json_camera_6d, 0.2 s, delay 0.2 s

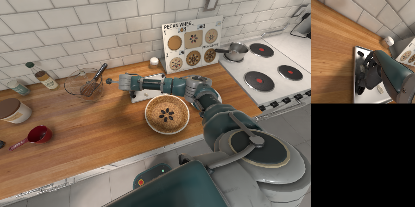R -140 -87 779, 0 52 85, 13 -85 52, 15, tips 17 26 106, 18 68 107, 6 43 74, -10 40 66, -21 39 60. Base. Head -24 58. Camera 617, 0 -52 -85
{"arm": {"position": [-0.140, -0.087, 0.779], "rotation": [-0.991, -0.117, 0.068, 0.135, -0.846, 0.517], "gripper": 0.015, "thumb": [0.017, 0.026, 0.106], "index": [0.018, 0.068, 0.107], "middle": [0.006, 0.043, 0.074], "ring": [-0.010, 0.040, 0.066], "little": [-0.021, 0.039, 0.060]}, "base": [0.000, 0.000, 0.000], "head": [-0.425, 1.016]}

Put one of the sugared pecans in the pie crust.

{"arm": {"position": [-0.139, -0.086, 0.781], "rotation": [-0.991, -0.116, 0.069, 0.135, -0.845, 0.518], "gripper": 0.008, "thumb": [0.017, 0.031, 0.106], "index": [0.018, 0.064, 0.108], "middle": [0.006, 0.043, 0.074], "ring": [-0.010, 0.040, 0.066], "little": [-0.021, 0.039, 0.060]}, "base": [0.000, 0.000, 0.000], "head": [-0.425, 1.016]}
